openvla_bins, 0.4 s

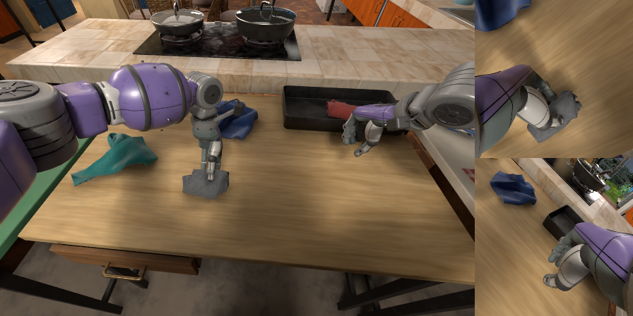R 277 -30 496, 0 66 75, -20 -73 65, 22, tips 15 28 124, 21 65 125, 4 65 125, -13 66 122. L -67 48 555, -6 100 1, -5 1 -100, 15, tips 15 -30 125, 21 -60 126, 4 -60 125, -13 -55 122. Base. Head 0 49. Camera 1305, 0 -66 -75

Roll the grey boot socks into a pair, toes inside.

128 128 128 128 128 128 60 128 128 128 128 128 128 128 128 128 128 128 128 128 120 141 121 117 116 0 128 128 128 128 128 128 128 128 128 128 128 128 128 128 128 128 128
